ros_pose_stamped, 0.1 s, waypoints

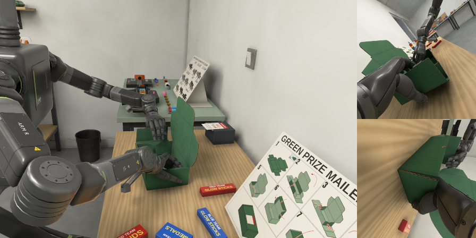R 520 -142 806, 79 -3 -61, -6 99 -12, 6, tips 12 32 124, 21 53 125, 4 53 124, -12 54 121, -27 52 109. L 467 97 850, 5 -55 -84, -7 83 -55, 88, tips 15 5 124, 21 -98 125, 4 -98 125, -12 -99 121, -27 -95 107. Base. Camera 342 -895 1325, 21 91 -35, 98 -21 4
right_pose: {position: {x: 0.5197, y: -0.1418, z: 0.8063}, orientation: {x: -0.056, y: 0.897, z: -0.041, w: 0.437}}
right_gripper: {position: 0.0057}
right_thumb: {thumb_x: 0.0120, thumb_y: 0.0323, thumb_z: 0.1237}
right_index: {index_x: 0.0208, index_y: 0.0532, index_z: 0.1247}
right_middle: {middle_x: 0.0037, middle_y: 0.0530, middle_z: 0.1238}
right_ring: {ring_x: -0.0119, ring_y: 0.0543, ring_z: 0.1212}
right_little: {little_x: -0.0270, little_y: 0.0516, little_z: 0.1092}
left_pose: {position: {x: 0.4672, y: 0.0974, z: 0.8503}, orientation: {x: -0.042, y: 0.957, z: -0.286, w: 0.015}}
left_gripper: {position: 0.0882}
left_thumb: {thumb_x: 0.0146, thumb_y: 0.0053, thumb_z: 0.1242}
left_index: {index_x: 0.0206, index_y: -0.0980, index_z: 0.1251}
left_middle: {middle_x: 0.0037, middle_y: -0.0978, middle_z: 0.1251}
left_ring: {ring_x: -0.0122, ring_y: -0.0990, ring_z: 0.1213}
left_little: {little_x: -0.0269, little_y: -0.0951, little_z: 0.1068}
base: {forward: 0.0000, left: 0.0000, turn_left: 0.000}

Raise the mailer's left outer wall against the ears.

right_pose: {position: {x: 0.5195, y: -0.1451, z: 0.7970}, orientation: {x: -0.059, y: 0.893, z: -0.046, w: 0.443}}
right_gripper: {position: 0.0000}
right_thumb: {thumb_x: 0.0142, thumb_y: 0.0424, thumb_z: 0.1204}
right_index: {index_x: 0.0205, index_y: 0.0456, index_z: 0.1219}
right_middle: {middle_x: 0.0038, middle_y: 0.0516, middle_z: 0.1231}
right_ring: {ring_x: -0.0120, ring_y: 0.0542, ring_z: 0.1212}
right_little: {little_x: -0.0271, little_y: 0.0525, little_z: 0.1092}
left_pose: {position: {x: 0.4681, y: 0.0808, z: 0.8668}, orientation: {x: -0.041, y: 0.946, z: -0.320, w: 0.017}}
left_gripper: {position: 0.0886}
left_thumb: {thumb_x: 0.0147, thumb_y: 0.0057, thumb_z: 0.1242}
left_index: {index_x: 0.0205, index_y: -0.0975, index_z: 0.1251}
left_middle: {middle_x: 0.0038, middle_y: -0.0980, middle_z: 0.1251}
left_ring: {ring_x: -0.0121, ring_y: -0.0992, ring_z: 0.1212}
left_little: {little_x: -0.0277, little_y: -0.0985, little_z: 0.1051}
base: {forward: 0.0000, left: -0.0008, turn_left: 0.000}
